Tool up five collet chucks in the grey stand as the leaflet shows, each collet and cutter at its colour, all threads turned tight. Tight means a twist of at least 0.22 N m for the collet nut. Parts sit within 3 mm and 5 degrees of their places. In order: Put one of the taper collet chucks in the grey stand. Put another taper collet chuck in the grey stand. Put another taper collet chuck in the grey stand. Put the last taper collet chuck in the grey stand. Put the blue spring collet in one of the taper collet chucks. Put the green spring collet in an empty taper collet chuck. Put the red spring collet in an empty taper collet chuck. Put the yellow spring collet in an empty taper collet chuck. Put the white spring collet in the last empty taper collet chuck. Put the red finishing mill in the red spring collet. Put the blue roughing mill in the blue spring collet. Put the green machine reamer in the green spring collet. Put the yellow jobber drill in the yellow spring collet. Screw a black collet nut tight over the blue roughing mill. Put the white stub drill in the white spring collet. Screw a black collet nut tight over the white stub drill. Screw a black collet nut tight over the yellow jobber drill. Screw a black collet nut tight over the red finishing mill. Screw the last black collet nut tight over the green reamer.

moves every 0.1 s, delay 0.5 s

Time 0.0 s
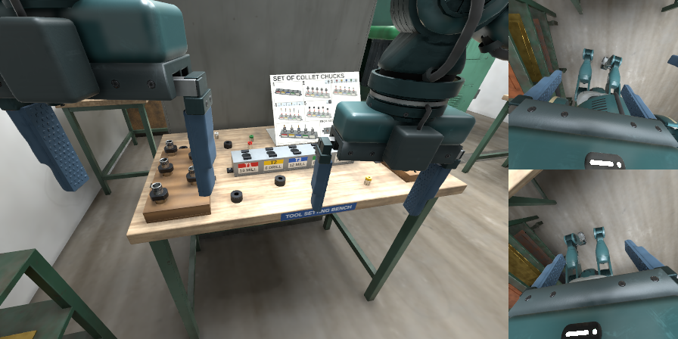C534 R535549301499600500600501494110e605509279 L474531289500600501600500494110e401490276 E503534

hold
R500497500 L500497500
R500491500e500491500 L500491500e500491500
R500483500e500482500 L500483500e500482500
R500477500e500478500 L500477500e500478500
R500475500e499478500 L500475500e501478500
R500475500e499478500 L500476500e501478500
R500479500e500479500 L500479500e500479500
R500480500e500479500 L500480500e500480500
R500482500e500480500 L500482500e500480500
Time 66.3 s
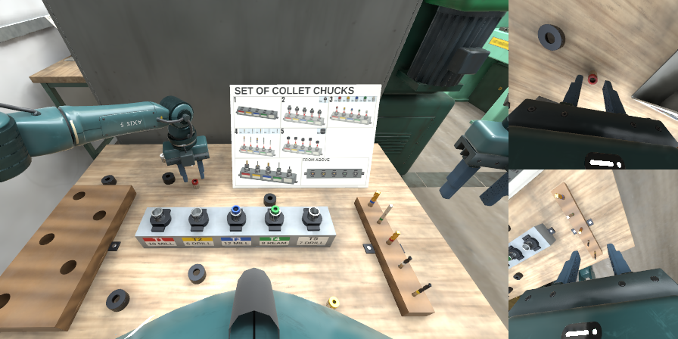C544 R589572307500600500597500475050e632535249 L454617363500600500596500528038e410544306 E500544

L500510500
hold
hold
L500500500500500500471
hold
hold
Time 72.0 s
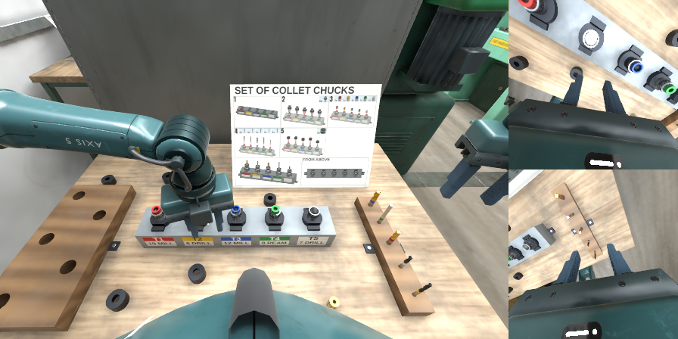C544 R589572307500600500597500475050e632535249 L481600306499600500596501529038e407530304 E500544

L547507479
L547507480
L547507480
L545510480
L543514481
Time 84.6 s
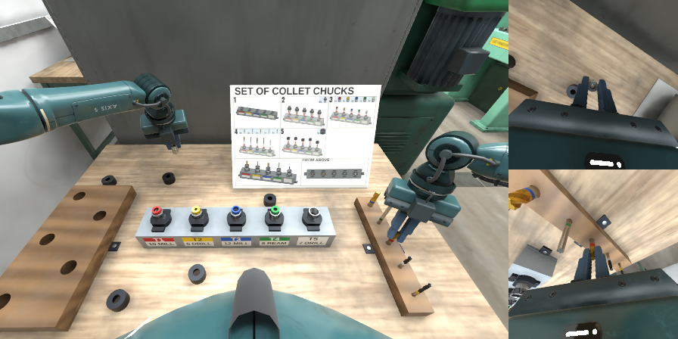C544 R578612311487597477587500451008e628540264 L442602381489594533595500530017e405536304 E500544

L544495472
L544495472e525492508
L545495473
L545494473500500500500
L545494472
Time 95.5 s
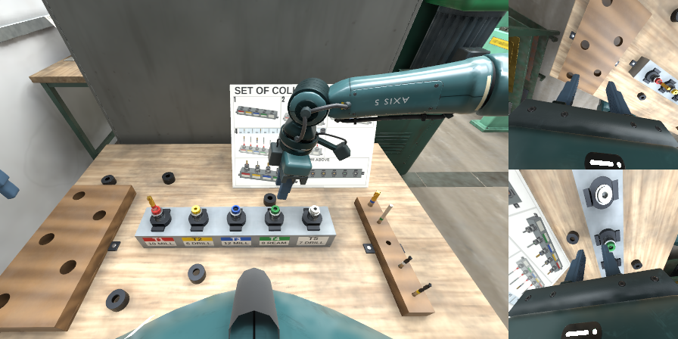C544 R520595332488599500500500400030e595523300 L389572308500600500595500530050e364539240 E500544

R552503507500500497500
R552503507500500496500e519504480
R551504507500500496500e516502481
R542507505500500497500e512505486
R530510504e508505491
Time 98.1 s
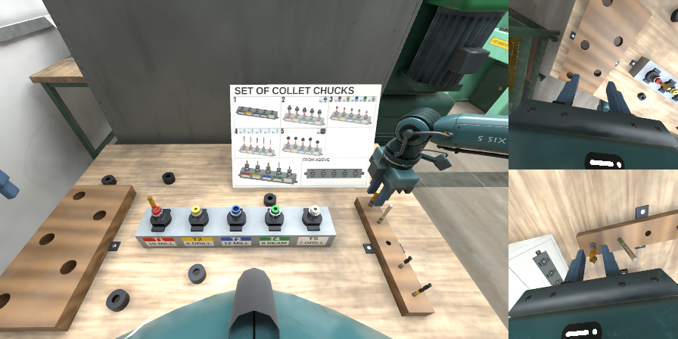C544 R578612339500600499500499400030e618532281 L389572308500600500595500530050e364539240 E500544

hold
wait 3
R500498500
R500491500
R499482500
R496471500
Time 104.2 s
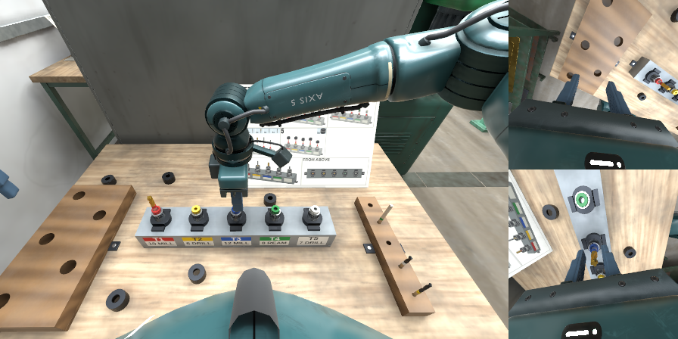C544 R494593322500600499500499400030e565517309 L389572308500600500595500530050e364539240 E500544

R553502501
R554502502
R553501502
R553501502
R553502502e534507469
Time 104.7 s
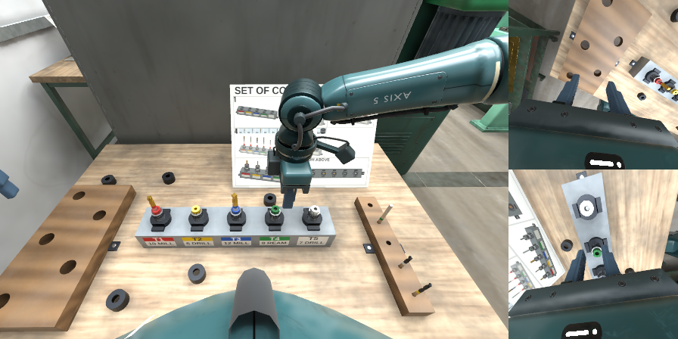C544 R522593323499600499500499400030e591517301 L389572308500600500595500530050e364539240 E500544

R553502502e530506468
R552502502
R550503502
R544504502
R533506502
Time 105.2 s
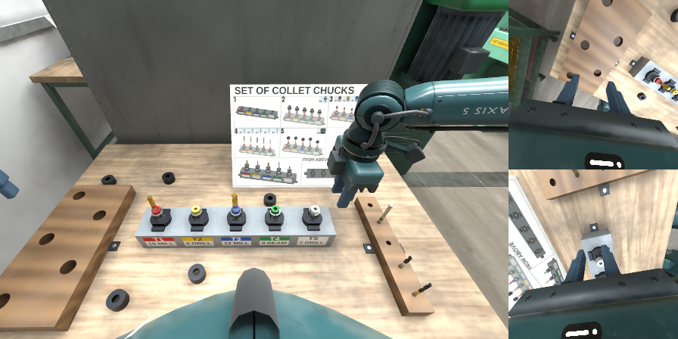C544 R551593325499600499500499400030e613521285 L389572308500600500595500530050e364539240 E500544

R520507501
R509506500
R502504500
R500503500
hold
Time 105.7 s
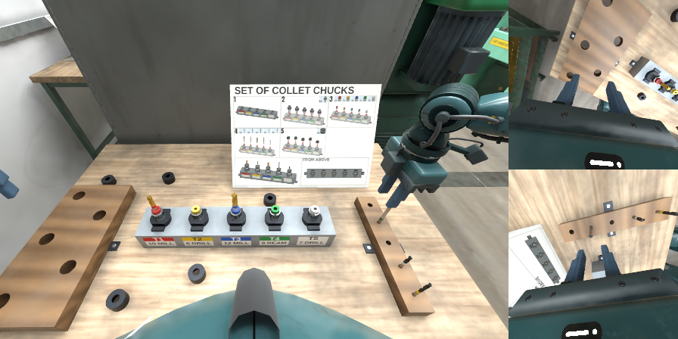C544 R577596326499600499500499400030e624527270 L389572308500600500595500530050e364539240 E500544

hold
hold
hold
R499508500
R499517500
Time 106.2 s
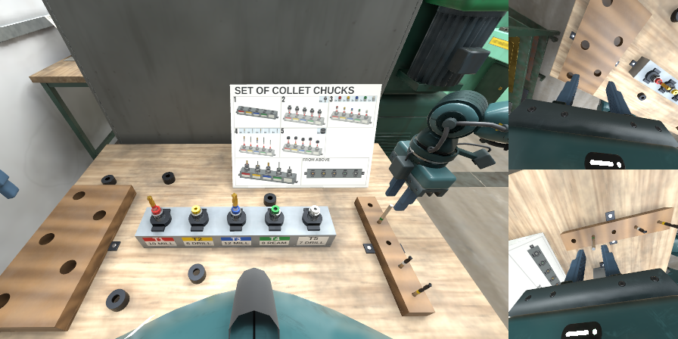C544 R579598325500600499500499400030e625528269 L389572308500600500595500530050e364539240 E500544

R500524500
R500526500
R500523500
R500518500
R501510500
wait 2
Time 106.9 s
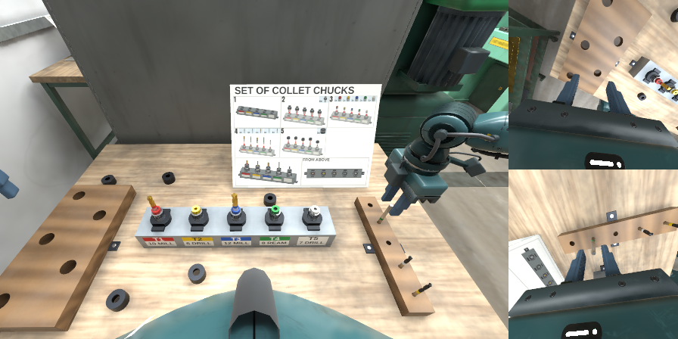C544 R578606326500600499500499400030e625531271 L389572308500600500595500530050e364539240 E500544

R499499500500500500470
hold
R500500500
hold
hold
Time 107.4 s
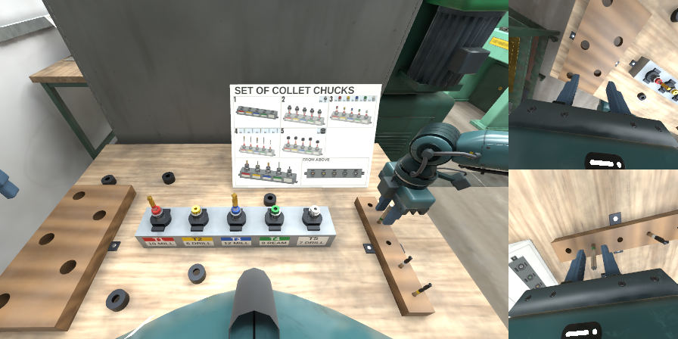C544 R579612326500600499500499400030e624532272 L389572308500600500595500530050e364539240 E500544

hold
R500499500
R500492500
R500482500
R498469500
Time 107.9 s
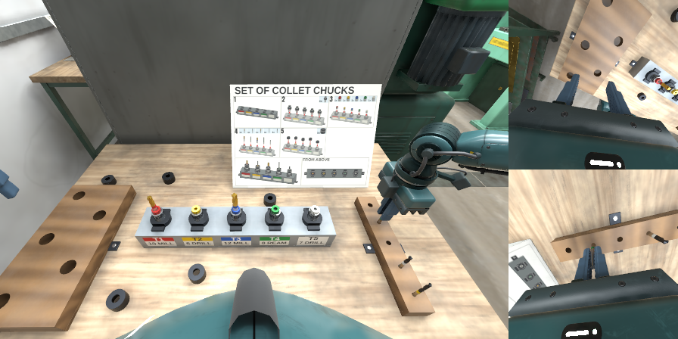C544 R579612326500600499500499400007e624532272 L389572308500600500595500530050e364539240 E500544

R494459500
R481461500
R467468499
R456477498500500500500
R451484497
R450488497
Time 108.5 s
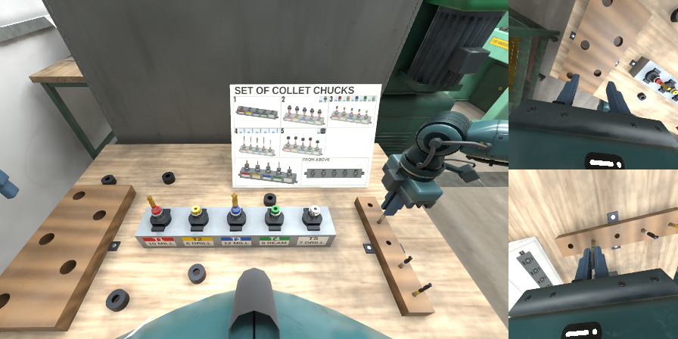C544 R577599325500600500500500400007e625529269 L389572308500600500595500530050e364539240 E500544

R450489498e471484529
R449489498e467485529
R449489498e465486527
R450490498e463488525
R449490498e461489523
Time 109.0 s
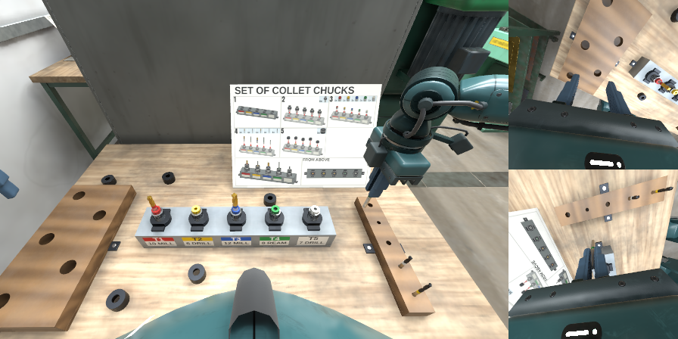C544 R557587324500600500500500400007e615522282 L389572308500600500595500530050e364539240 E500544

R451494498e460492521
R455500498e462495518
R467507498
R481512499
R492511500
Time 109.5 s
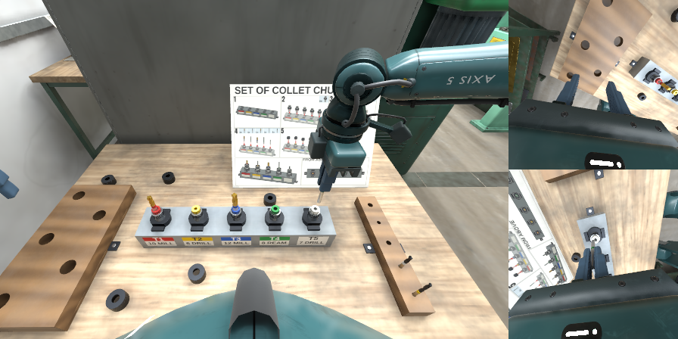C544 R529581323500600499500499400007e595514297 L389572308500600500595500530050e364539240 E500544

R498507500
R501504500
R501502500
hold
R500500500
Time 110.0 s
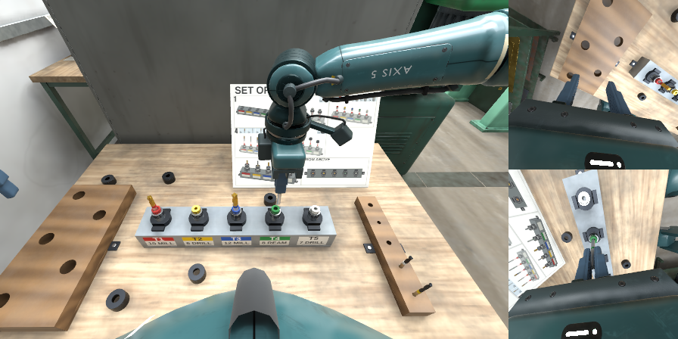C544 R511584322500600499500499400007e582514303 L389572308500600500595500530050e364539240 E500544

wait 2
R500503500
R500506500
R500509499
R500512499
R500514500
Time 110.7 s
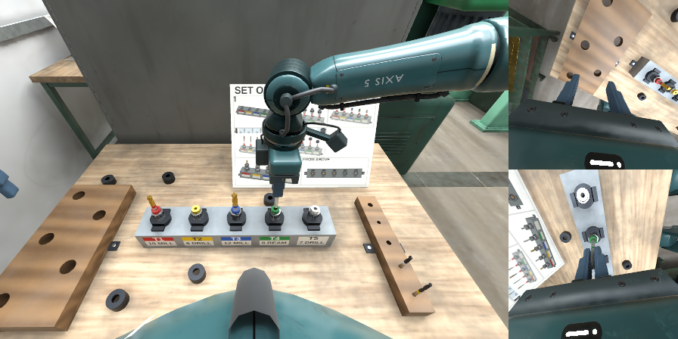C544 R511585322500600499500499400007e582515304 L389572308500600500595500530050e364539240 E500544

R500515500
R500511500
R500507500
hold
hold
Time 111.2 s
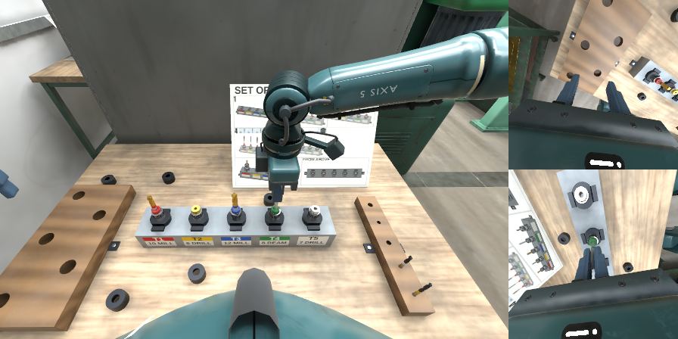C544 R511591322500600499500499400007e581517305 L389572308500600500595500530050e364539240 E500544

hold
R500502500500500500513
hold
hold
hold
R500495500500500500510
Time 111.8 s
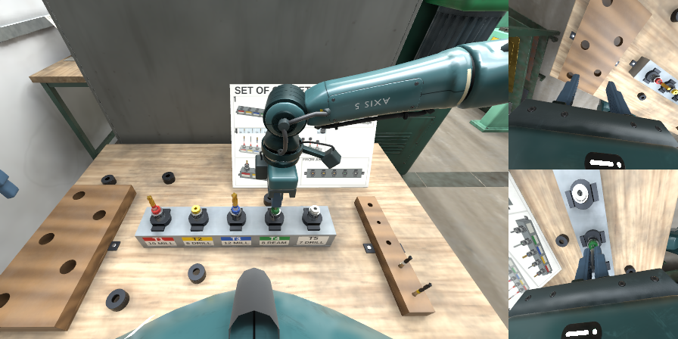C544 R511594322500600499500499400007e581519305 L389572308500600500595500530050e364539240 E500544

R500487500
R501477500
R504468498500500501500
R513470492499499502500
R527481484499497503500
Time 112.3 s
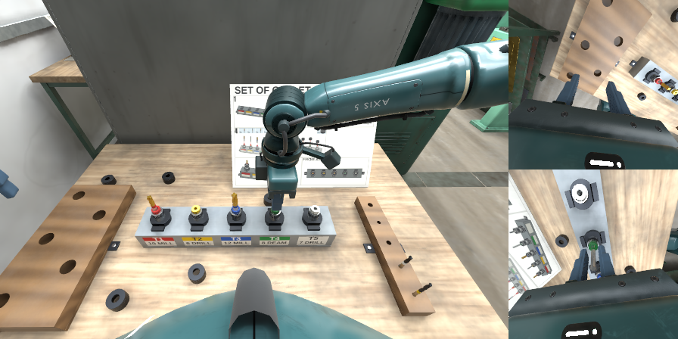C544 R511594322500600499500499400028e581519305 L389572308500600500595500530050e364539240 E500544

R537494478499496504500e543501477
R542503476498495504500e548506472
R543509475498495504500e548512468
R543511474499495505500e548516462
R542511474499495505500
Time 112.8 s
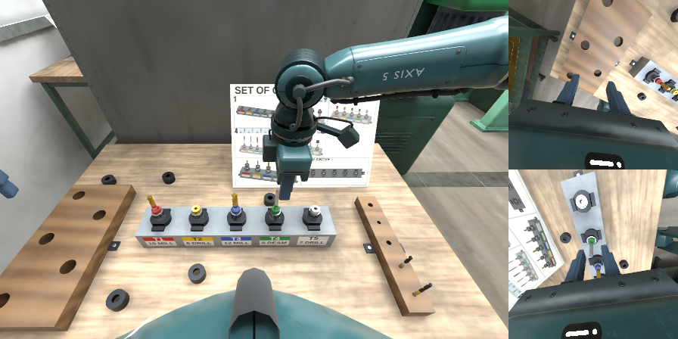C544 R517581319497600499502499400030e590514300 L389572308500600500595500530050e364539240 E500544

R542511474499495504500
R542511475499495504500
R542510476499496504500
R541510477499496504500
R539510477499495504500
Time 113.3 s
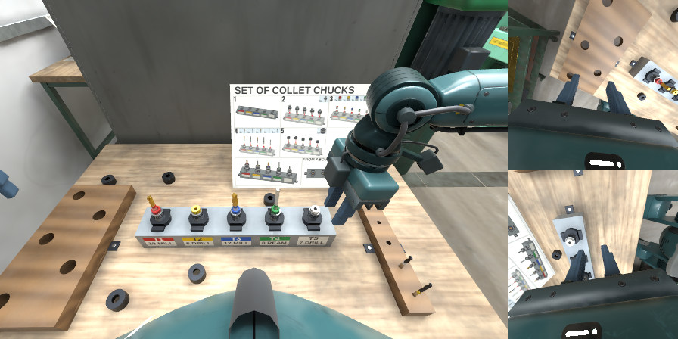C544 R540585305488599497512498401030e617521280 L389572308500600500595500530050e364539240 E500544

R538512478499496504500
R538515478499496504500
R532516482499496503500
R521517488
R511514494500499500500
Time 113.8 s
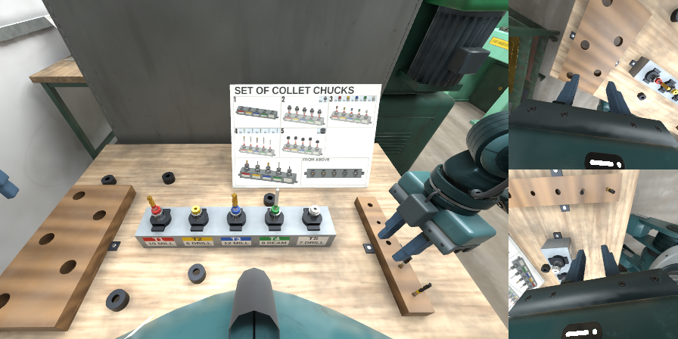C544 R563591292480598495521499402030e633536248 L389572308500600500595500530050e364539240 E500544

R504509498
R501505500
hold
R500501500
hold
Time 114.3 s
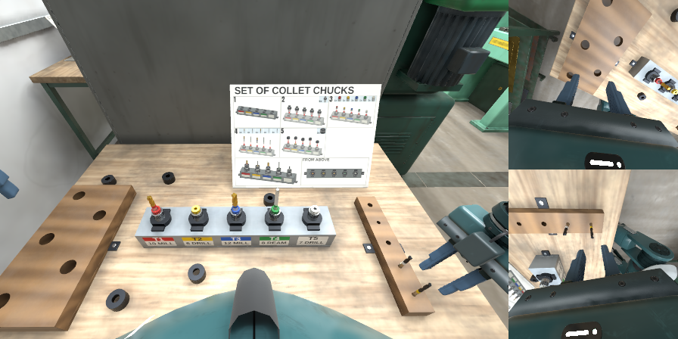C544 R577599283475597493526500403030e633545225 L389572308500600500595500530050e364539240 E500544

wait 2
R502506501e499505500
R504512502e500503499
R503518502e500499502
R501522500
R500519499
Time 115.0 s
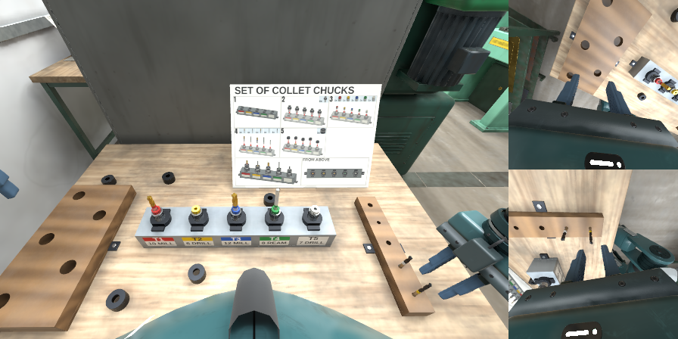C544 R578600283476597493526500403030e633545225 L389572308500600500595500530050e364539240 E500544

R500513500
R500506500
hold
hold
R500500500500500500470
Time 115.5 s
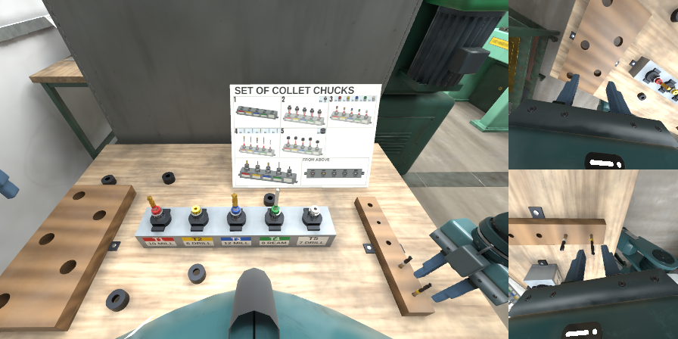C544 R579609284476597493525499403030e633545226 L389572308500600500595500530050e364539240 E500544

hold
hold
hold
hold
hold
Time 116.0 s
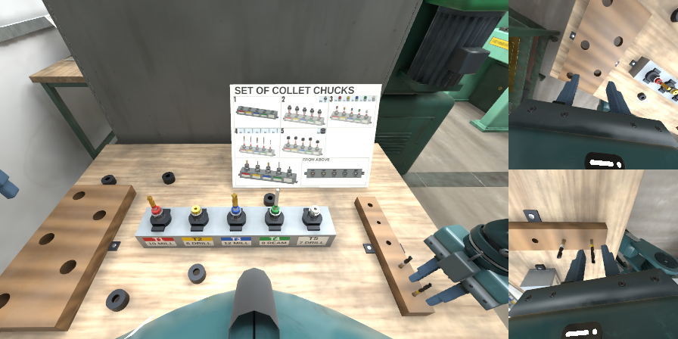C544 R579611284476597493526500403029e633545226 L389572308500600500595500530050e364539240 E500544

R500498500
R500491500
R500481501
R498468501
R493460503
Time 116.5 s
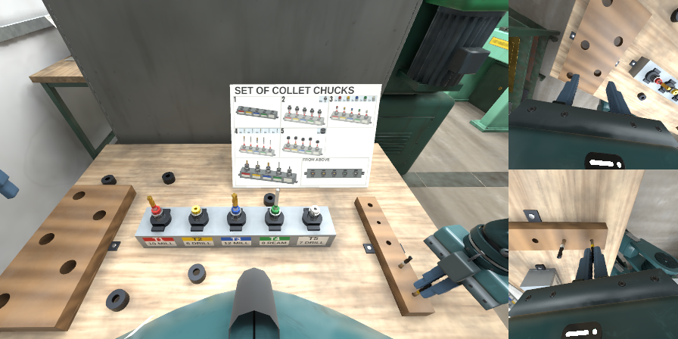C544 R579611284476597493526500403005e633545226 L389572308500600500595500530050e364539240 E500544

R480464507
R465474512
R457484515
R456491517
R454494516e487473559
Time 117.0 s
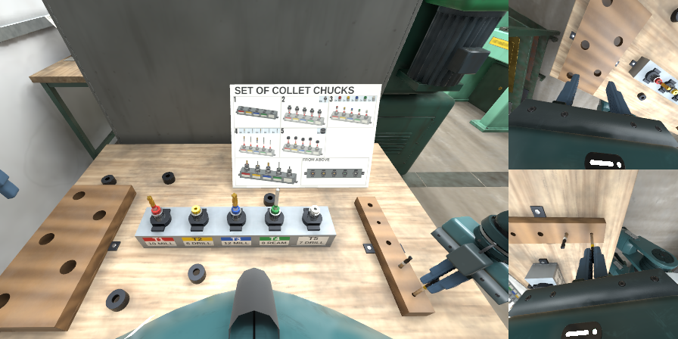C544 R578601284476597494525500403005e633545226 L389572308500600500595500530050e364539240 E500544

R452495515e482472558
R450496515e474476559
R449496516e468478557
R449496517e462480553
R449496518e459484548
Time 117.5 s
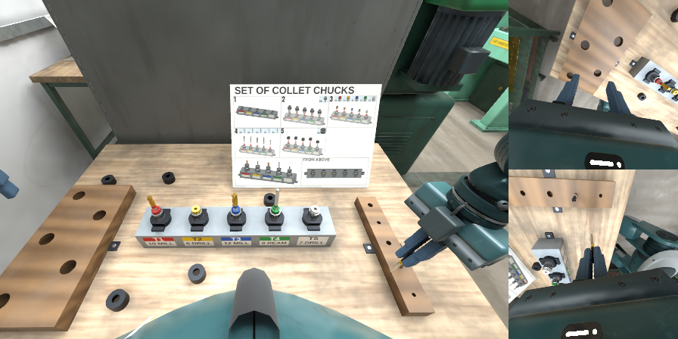C544 R558590291476597493526499403005e631533255 L389572308500600500595500530050e364539240 E500544

R449496518e456487543
R449496518e454489538
R449496518e453492533
R448495518e452495529
R449496518e452497524
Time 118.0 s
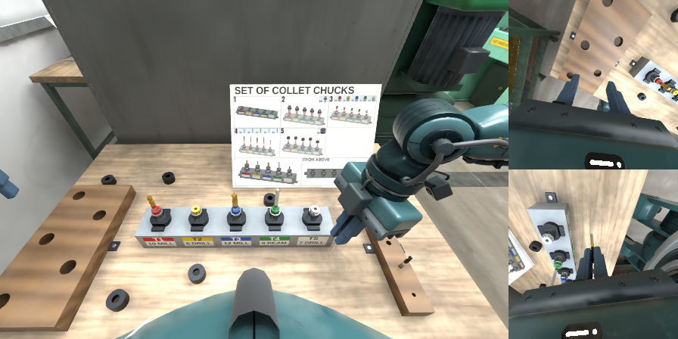C544 R531587300476597493526499403005e612521285 L389572308500600500595500530050e364538240 E500544

R449496519e452498520
R450496519e452500516
R449496518e451502513
R450497518e452504509
R453498517e454505506
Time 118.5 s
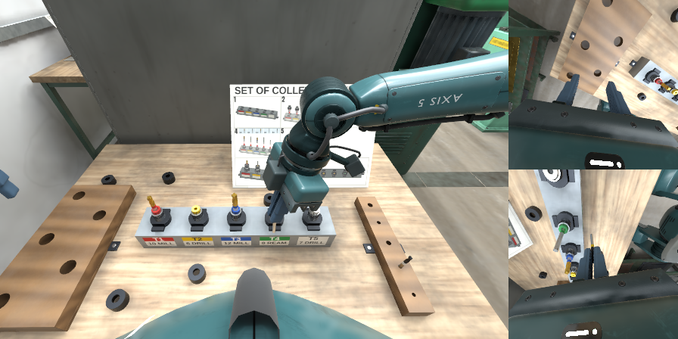C544 R502585309476597492526499403005e586517303 L389572308500600500595500530050e364539240 E500544

R462501514
R474504510
R486505507
R495505504
R500504501
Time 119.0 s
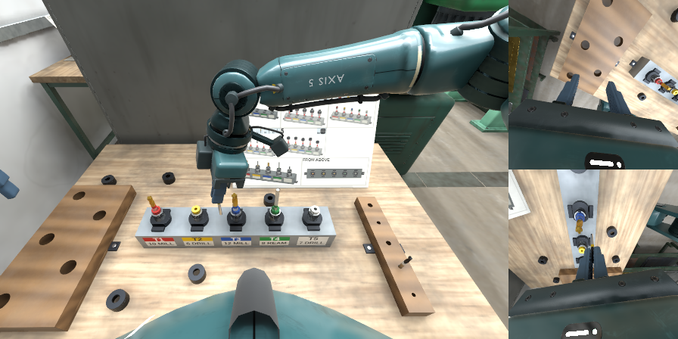C544 R475582318475597491526498403005e559518310 L389572308500600500595500530050e364538240 E500544

hold
R500501500
hold
hold
hold
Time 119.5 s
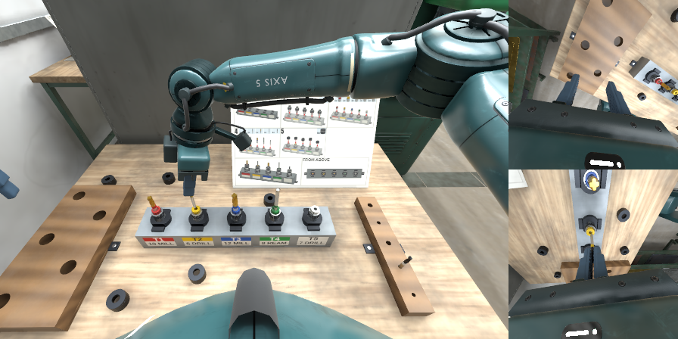C544 R465585322475596492526499403005e552521310 L389572308500600500595500530050e364539240 E500544

R500503501
R500506501
R499509500
R500511500
R500514500
R500515500
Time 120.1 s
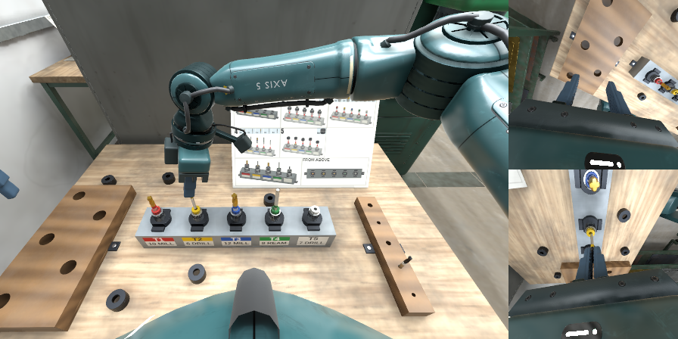C544 R465585322475596492526499403005e552522310 L389572308500600500595500530050e364539240 E500544

R500512500
R500507500
hold
hold
hold
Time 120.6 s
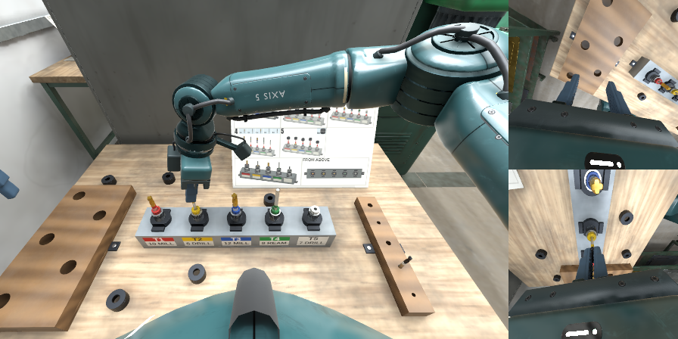C544 R465591322475596492526499403005e551525311 L389572308500600500595500530050e364539240 E500544

R500502500500500500513 L504499507500494500505
L509498515500486500500
R500502500 L517504526500475500500
L525511536500465500500
L528516541500461500500e510491542
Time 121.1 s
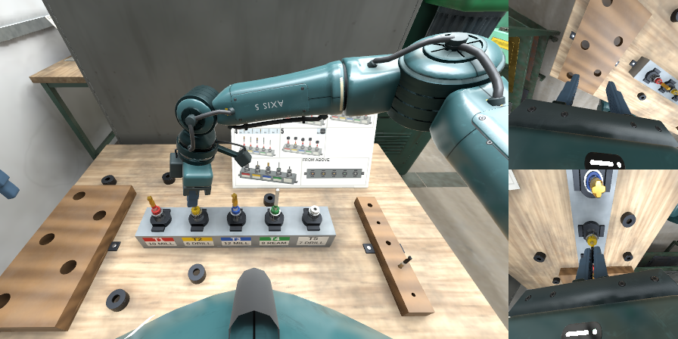C544 R465593322475596492526499403005e551526311 L389572308500600500595500530050e364539240 E500544

R500498500500500500512 L528518542500460500500
R500491500 L528518542500459500500
R501482500 L528519541500459500500
R505472500 L528519541501459501500
R511467498 L528519542501460501500
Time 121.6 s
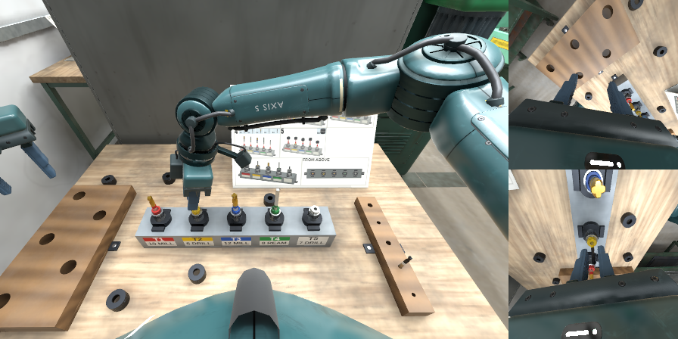C544 R465594322475596492526499403018e551526311 L399576323500600500568500573055e367535257 E500544

R526474494500500498500 L528518542501460500500
R542486491500500497500e536483494 L528519542501459500500e532501538
R550497489500500497500 L528521541501460501500
R553503488500500497500 L527523539501463501500
R553506488501500496500 L522530533501468500500
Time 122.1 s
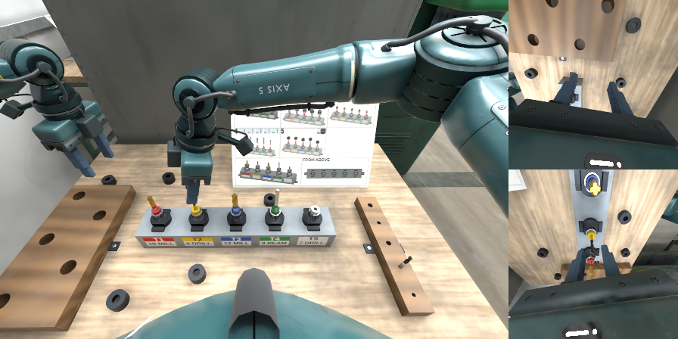C544 R467583321475596492526499403030e554520310 L415586346500600499499501600055e379535280 E500544

R552507488501500496500 L516536524501476500500
R552507488500500496500 L508538513501487500500
R553507489500500496500e542499480 L502536505
R553507488500500496500 L499531501501499500500
R552506488500500496500 L499525500
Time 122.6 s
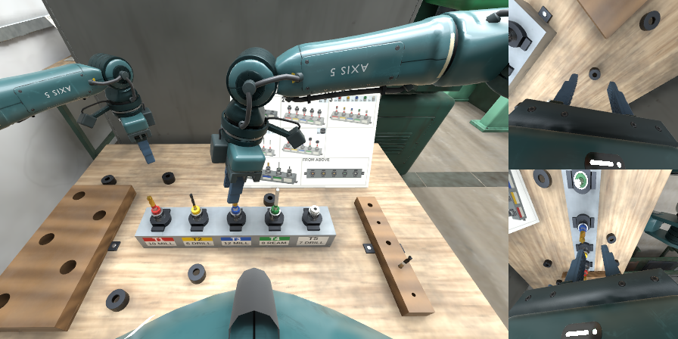C544 R493580316480598494526500403030e577515305 L429598367500600499434501575055e397538299 E500544

R552506489501500496500 L500516500500500500500
R552507488501500496500 L500509499
R552506488501500496500 L500503500
R553506489500500496500e535511461 L499502500
R552506489500500496500
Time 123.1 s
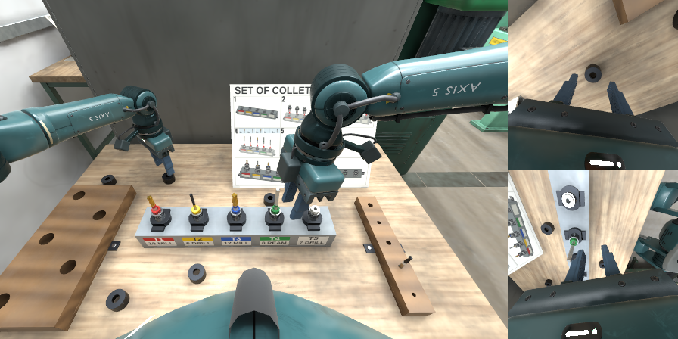C544 R522584309487599496526499403030e601516294 L431616370500600500425500566055e403547302 E500544

R552507489501500496500
R552508489501500495500
R550511489501500495500
R545519491
R537526493500500497500
